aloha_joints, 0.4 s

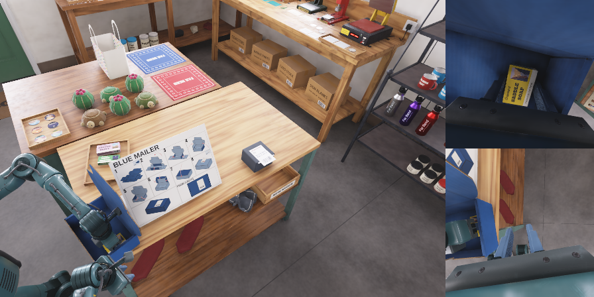R joints 137 76 -118 133 94 -76 56, 388 -266 113, 41 11 -91, 5 -99 -10, 28. L joints 108 -4 -107 85 102 -73 86, 426 -98 16, 15 -1 -99, 0 -100 1, 57. Torso joints 249. Base. Camera 339 -695 1054, 52 46 -72, 69 -72 4
[1.891, -0.064, -1.865, 1.491, 1.778, -1.279, 1.502, 0.51, 2.387, 1.324, -2.060, 2.327, 1.633, -1.335, 0.969, 0.25, 0.249, 0.000, 0.000, 0.000]

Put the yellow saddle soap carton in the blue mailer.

[1.921, -0.056, -1.829, 1.486, 1.804, -1.321, 1.488, 0.51, 2.388, 1.324, -2.059, 2.328, 1.634, -1.336, 0.970, 0.25, 0.249, 0.000, 0.000, 0.000]
